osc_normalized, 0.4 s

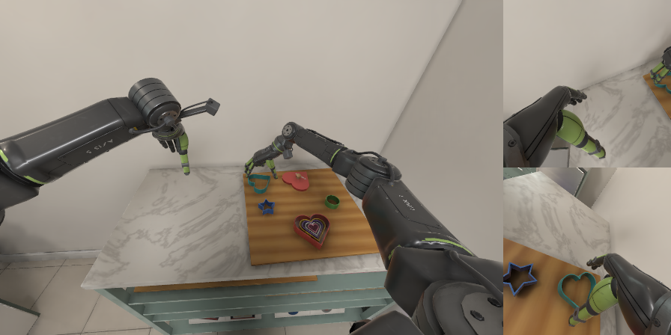R 618 -283 78, -2 1 -100, 49 87 0, 96, tips 15 -12 123, 23 106 124, 6 106 125, -10 40 66, -21 39 60. L 569 -10 273, 0 0 -100, -100 0 0, 96, tips 15 12 123, 21 -106 124, 4 -106 125, -13 -107 122, -28 -104 102. Base. Camera 105 -34 583, 72 -29 -63, -37 -93 0

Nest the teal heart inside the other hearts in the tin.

[0.124, 0.034, -0.035, 0.004, 0.000, -0.214, -1.00, 0.000, 0.000, 0.000, 0.000, 0.000, 0.000, 0.000, 0.000, 0.000, 0.000, 0.000, 0.000, 0.000, 0.000, 0.000, 0.000, 0.000, 0.000, 0.000, 0.000, 0.000, -1.00, 0.000, 0.000, 0.000, 0.000, 0.000, 0.000, 0.000, 0.000, 0.000, 0.000, 0.000, 0.000, 0.000, 0.000, 0.000, 0.000, 0.000, 0.000]
